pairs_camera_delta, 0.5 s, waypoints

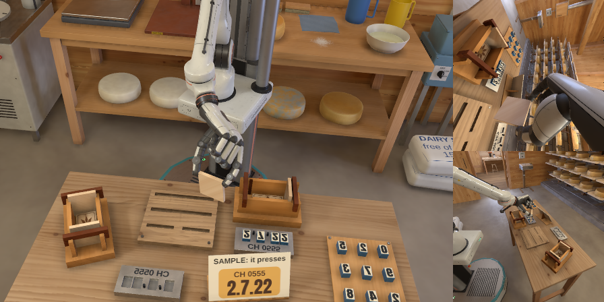R -41 67 1207, -35 94 -2, 87 31 -37, 48, tips 21 19 177, 21 114 178, 9 64 90, -14 60 80, -31 60 72. Base. Camera 1074, 6 -75 -66

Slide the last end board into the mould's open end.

position x=+65 y=-27 z=+37 rotation rx=+3.7 ry=+26.7 rz=+20.8 grip=-15 thumb thumb_x=+3 thumb_y=+40 thumb_z=-8 index index_x=+4 index_y=-39 index_z=-8 middle middle_x=+0 middle_y=+0 middle_z=+0 ring ring_x=+0 ring_y=+0 ring_z=+0 little little_x=+1 little_y=+0 little_z=+0 | base forward=+0 left=+0 turn_left=+0.0
